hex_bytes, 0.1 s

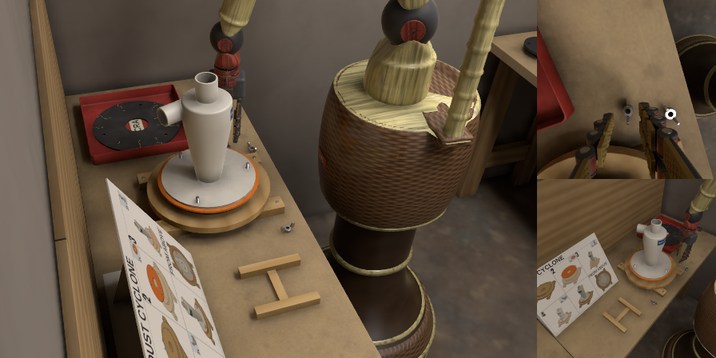R -69 934 1276, 0 100 0, 100 0 3, 34. Camera 992, 3 65 76, 100 -5 0

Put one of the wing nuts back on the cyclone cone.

8028058187FB807811BE7
